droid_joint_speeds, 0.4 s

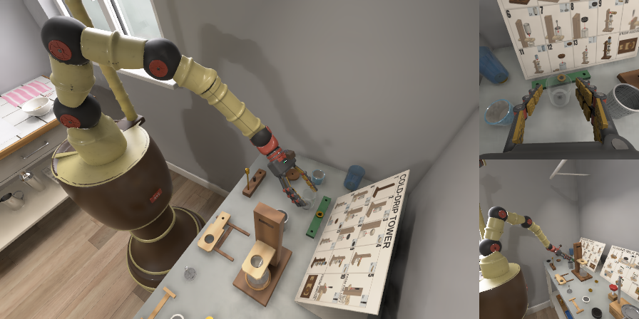R joints -32 25 72 48 -100 37 -44, 739 256 71, 77 -21 -60, -27 -96 0, 74. Torso joints 253. Base. Camera 827 -278 838, -39 56 -74, 87 49 -8

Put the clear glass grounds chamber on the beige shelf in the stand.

[0.02, 0.09, -0.02, -0.06, -0.03, -0.01, 0.02, 0.53, 0.000, 0.000, 0.000, 0.000]
